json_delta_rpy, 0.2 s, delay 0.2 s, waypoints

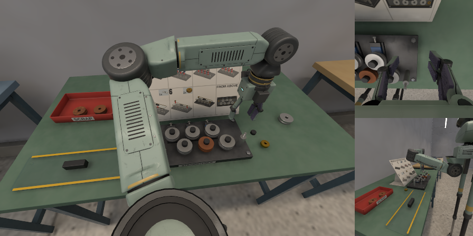R 571 -292 96, -1 1 -100, 0 -100 -1, 68. Base. Head -7 49. Camera 234 -9 496, 66 -8 -75, -12 -99 0

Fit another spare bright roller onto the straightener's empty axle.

{"arm": {"position": {"x": 7.9, "y": -101.7, "z": 0.0}, "rotation": {"roll": -0.1, "pitch": -0.4, "yaw": -0.8}}, "base": {"forward": 0.5, "left": 0.2, "turn_left": 0.0}}
